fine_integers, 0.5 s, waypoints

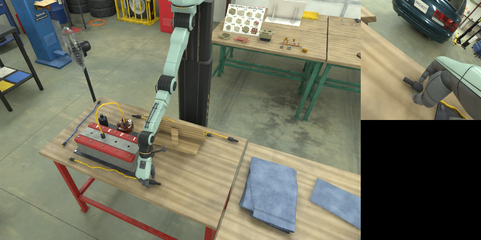R 804 107 16, -14 9 -99, 99 10 -13, 23, tips 20 27 149, 20 86 150, 8 52 90, -13 48 80. Base. Camera 1439 591 1186, -67 -31 -67, -41 91 -2
80374,10727,1594,-20082,-21974,472,2329,1971,2661,14857,1991,8586,15036,785,5213,8951,-1330,4817,7952,0,0,0

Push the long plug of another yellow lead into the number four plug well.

80424,10753,1052,-19983,-22059,317,2306,1983,2668,14858,1975,8558,15034,823,5212,8959,-1332,4811,7956,0,0,-7
